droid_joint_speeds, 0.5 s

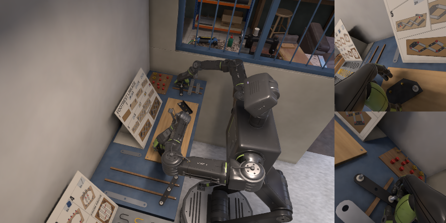R joints 81 90 -108 64 134 -39 -53, 388 -659 803, -1 0 -100, 100 9 -1, 19, tips 17 23 106, 17 70 107, 6 44 74, -10 40 66, -21 39 60. L joints 81 -3 -96 93 53 -111 130, 431 -59 854, 2 1 -100, -79 -61 -2, 66, tips 16 -6 124, 23 -87 125, 7 -87 125, -10 -40 63, -22 -39 58. Torso joints 367. Base. Camera 326 735 1950, 8 -70 -71, -99 -16 4

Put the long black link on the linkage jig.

[0.00, 0.00, 0.00, 0.00, 0.00, 0.00, 0.00, 0.80, 0.000, 0.000, 0.000, 0.000, 0.000, 0.000, 0.000, 0.000, 0.000, 0.000, 0.000, 0.000, 0.000, 0.000, 0.000, 0.03, 0.00, 0.04, 0.01, 0.02, -0.03, -0.01, 0.30, 0.000, 0.000, 0.000, 0.000, 0.000, 0.000, 0.000, 0.000, 0.000, 0.000, 0.000, 0.006, 0.001, -0.001, 0.002, 0.000, 0.000, 0.000, 0.000]
